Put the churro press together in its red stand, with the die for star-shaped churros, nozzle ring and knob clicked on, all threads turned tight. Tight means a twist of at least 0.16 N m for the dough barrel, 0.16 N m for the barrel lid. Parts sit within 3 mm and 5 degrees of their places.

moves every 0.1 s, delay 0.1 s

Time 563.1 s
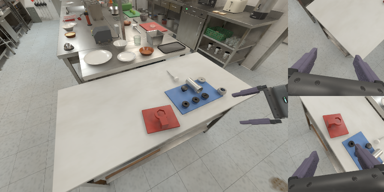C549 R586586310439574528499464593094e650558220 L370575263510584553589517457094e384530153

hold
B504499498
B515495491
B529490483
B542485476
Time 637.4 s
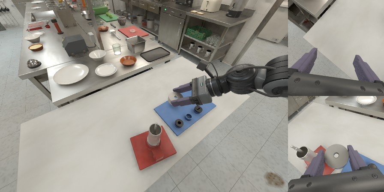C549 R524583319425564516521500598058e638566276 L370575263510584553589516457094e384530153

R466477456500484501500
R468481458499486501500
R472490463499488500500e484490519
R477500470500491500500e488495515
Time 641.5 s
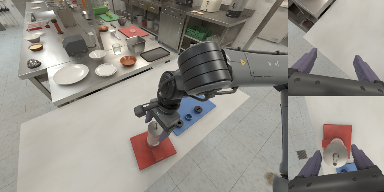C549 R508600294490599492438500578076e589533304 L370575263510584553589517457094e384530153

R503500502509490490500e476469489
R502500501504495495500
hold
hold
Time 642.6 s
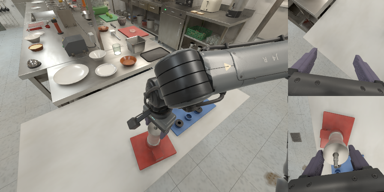C549 R509600295500600500431500572059e582525301 L370576263510584553589516457094e384530153

hold
hold
R500500500500512500500e500491493
R499500500500533500500e501478483
R499500500500548500500e501472478
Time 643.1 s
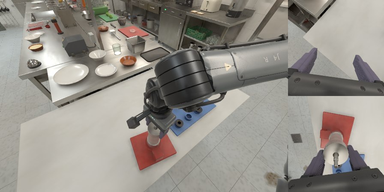C549 R509600295500600500442500582058e583520298 L370575263510584553589516457094e384530153

R500500500500552500500e500481485
R500500500501552500500
R500500500501552500500e500495496
R500500501500552500500e500495495
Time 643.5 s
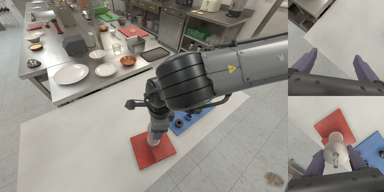C549 R509600295500600500517500599058e583515294 L370575263510584553589516457094e384530153

R500500501500553500500
R500500501500553500500
R500500501501552500500e499499500
R500500501501552500500e498493494
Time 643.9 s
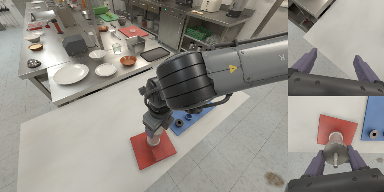C549 R509600295500600499583501556058e583516294 L370575263510584553589516457094e384530153

R500500501500553499500
R500500500500553500500e499502502
R500501500500552500500
R500501500500552500500e499498498
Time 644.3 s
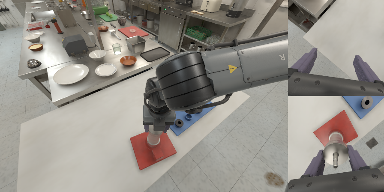C549 R509600295500600500598500479058e583516294 L370575263510584553589516457094e384530153

R500501500500552500500e500495495
R500501500500552500500
R500501500500553500500e501504504
R500501501500553500500
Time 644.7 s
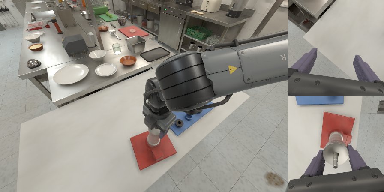C549 R509600295500600500553500415058e583515294 L370575263510584553589516457094e384530153

R500501501500552500500e501497497
R500501500500552500500e501495495
R501501500501552500500
R501501500501552500500e501504504
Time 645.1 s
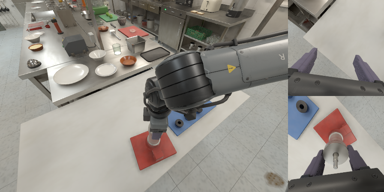C549 R508600295500600500476500403058e583515294 L370575263510584553589516457094e384530153

R501501501500553500500
R501501501500541500500
R500501500500519500500
hold
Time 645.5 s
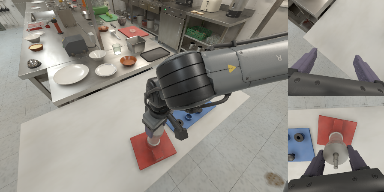C549 R509600295499600500421499438058e583517295 L370575263510584553589516457094e384530153

hold
R501501500500500500512
hold
hold
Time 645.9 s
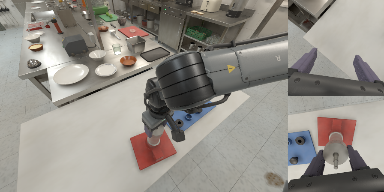C549 R509600295500600500420500440065e583517295 L370575263510584553589516457094e384530153

hold
R500499500500496500500
R500499500500478500500e499495496
R500500500500459500500
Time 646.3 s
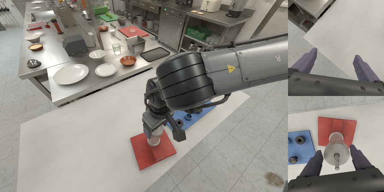C549 R509600295500600500425500434070e583517295 L370575263510584553589516457094e384530153

R499500499500450500500e499494495
R499500500501449500500
R500500500501449500500e499494495
R500500500500449500500
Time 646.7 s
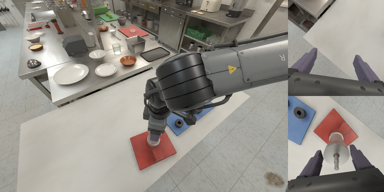C549 R508600295500600500500500400070e583514293 L370575263510584553589516457094e384530153

R500500500500449500500e500494495
R500500500500449500500
R500500500500449500500
R500500500500450500500e500494494
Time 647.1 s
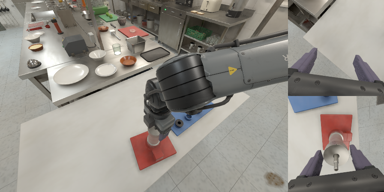C549 R509601295500600500570500429070e583512291 L370575263510584553589516457094e384530153

R500500500500450500500
R501500500500449500500
R500500500500449500500e500494493
R500500500501449500500
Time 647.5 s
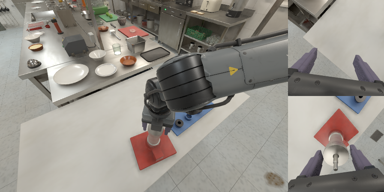C549 R509600295500600499599500489070e582510289 L370575263510584553589516457094e384530153

R500500500500449500500e500499499
R500500500500449500500e501503504
R500500500500449500500
R500500500500449500500
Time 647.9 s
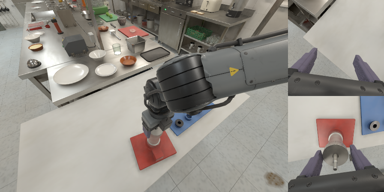C549 R509600295500600500572500570070e582509288 L370575263510584553589517457094e384530153

R500500500500450500500
R500500500500450501500e501502502
R500500500500449500500
R500500500500449500500
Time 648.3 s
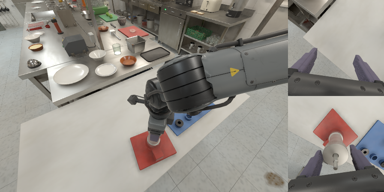C549 R509601295500600500502500600070e582509288 L370575263510584553589516457094e384530153

R499500500500449500500
R500500500500449500500e501503502
R500499500500449500500
R500500501500453500500
